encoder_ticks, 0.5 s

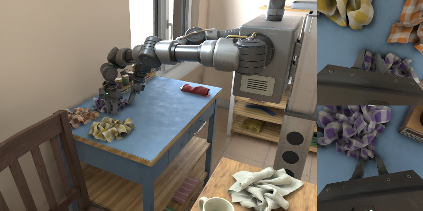R joints 85 -22 -126 25 -50 18 117, 693 79 775, 30 17 -94, 57 -82 3, 32. L joints 88 0 -139 28 -60 40 39, 699 232 773, 1 0 -100, 100 0 1, 31. Torso joints 654. Base. Camera -118 1179 1385, 45 -78 -43, -87 -50 -1
3016,1796,616,2337,1477,2257,3375,32,3053,2054,472,2361,1360,2506,2494,31,654,0,0,2048

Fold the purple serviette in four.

3003,1775,577,2288,1485,2303,3375,23,3050,2057,479,2361,1361,2501,2490,22,654,0,0,2048
